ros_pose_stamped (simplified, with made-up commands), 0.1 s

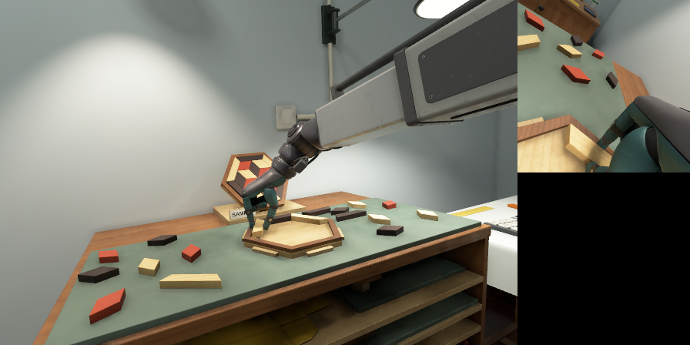R 741 -18 874, 3 5 -100, 64 76 6, 2, tips 16 29 122, 17 60 122, 7 33 70, -8 29 64, -17 31 57. Base. Camera 223 323 1077, 82 -56 -13, -57 -82 -6
pose: {position: {x: 0.7407, y: -0.0182, z: 0.8738}, orientation: {x: 0.342, y: 0.939, z: 0.028, w: 0.008}}
gripper: {position: 0.0024}
thumb: {thumb_x: 0.0164, thumb_y: 0.0291, thumb_z: 0.1224}
index: {index_x: 0.0166, index_y: 0.0603, index_z: 0.1220}
middle: {middle_x: 0.0067, middle_y: 0.0326, middle_z: 0.0699}
ring: {ring_x: -0.0082, ring_y: 0.0286, ring_z: 0.0643}
little: {little_x: -0.0171, little_y: 0.0314, little_z: 0.0566}
base: {forward: 0.0000, left: 0.0000, turn_left: 0.000}

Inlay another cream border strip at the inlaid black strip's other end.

pose: {position: {x: 0.7432, y: -0.0175, z: 0.8731}, orientation: {x: 0.355, y: 0.935, z: 0.028, w: 0.010}}
gripper: {position: 0.0000}
thumb: {thumb_x: 0.0175, thumb_y: 0.0442, thumb_z: 0.1176}
index: {index_x: 0.0178, index_y: 0.0499, index_z: 0.1192}
middle: {middle_x: 0.0066, middle_y: 0.0321, middle_z: 0.0705}
ring: {ring_x: -0.0087, ring_y: 0.0288, ring_z: 0.0626}
little: {little_x: -0.0163, little_y: 0.0311, little_z: 0.0578}
base: {forward: 0.0003, left: 0.0002, turn_left: 0.000}
